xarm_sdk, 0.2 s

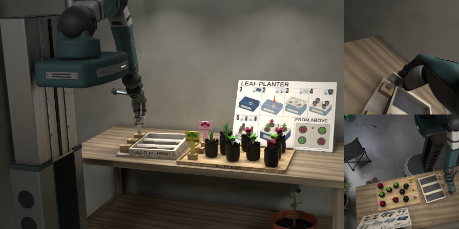R -37 615 115, -8 6 -99, -3 100 7, 0, tips 16 38 124, 21 51 126, 4 52 125. Base. Camera 900 -1379 634, -35 91 -22, 93 36 -4
arm.set_servo_cartesian([-37.3, 614.6, 114.9, 176.2, -4.3, -177.7])
arm.set_gripper_position(0)
arm.move_thumb(15.9, 37.7, 124.2)
arm.move_index(21.4, 51.5, 125.8)
arm.move_middle(4.2, 52.5, 125.3)
base.move(0.0, 0.0, 0.0)

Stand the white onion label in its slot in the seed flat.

arm.set_servo_cartesian([-37.3, 614.9, 116.6, 176.2, -4.3, -177.8])
arm.set_gripper_position(29)
arm.move_thumb(15.9, 34.7, 124.2)
arm.move_index(22.4, 54.5, 125.8)
arm.move_middle(4.2, 55.5, 125.2)
